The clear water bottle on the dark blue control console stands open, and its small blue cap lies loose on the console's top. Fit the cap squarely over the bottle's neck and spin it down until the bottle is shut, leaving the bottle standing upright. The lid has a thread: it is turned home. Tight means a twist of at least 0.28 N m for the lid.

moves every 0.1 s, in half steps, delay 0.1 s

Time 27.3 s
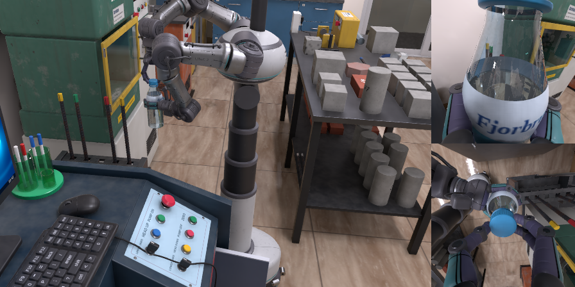C530 R449619562500600500401500513021t500483595i508516596m492515596e479564607 L444640565415507553553499585023t500519594i508485595m492485595e465585531

hold
Rt500533476m500469481
R500498500500504500500
R502498500500524500500
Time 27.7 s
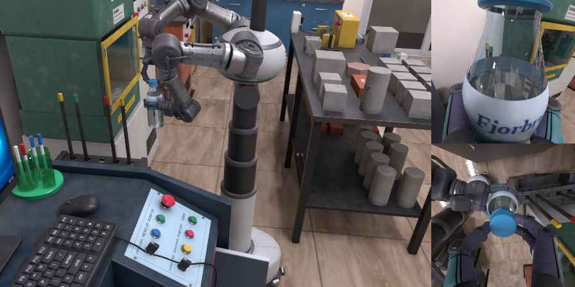C530 R449619562500600500401500514021t500483595i508516596m492515596e478564608 L444640565415507553553499585023t500519594i508485595m492485595e465585531

R502498500500550500500
R502498500500574500500e502498500
R500498500500590500500e496504502
R500500502500590500500
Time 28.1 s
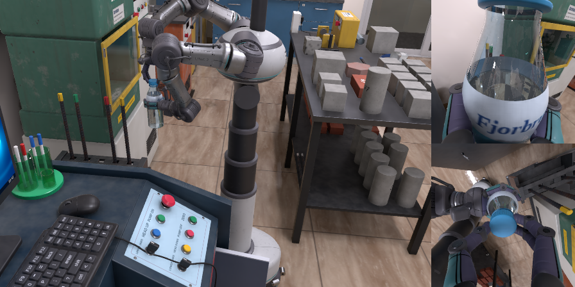C530 R449619562500600500411500545021t500483595i508516596m492515596e479564607 L444639565415507553553499585023t500519594i508485595m492485595e465585531

R500500500500580500500e500500500
R502498500500568500500
R500498500498558500500e498500502
R500500500498544500500
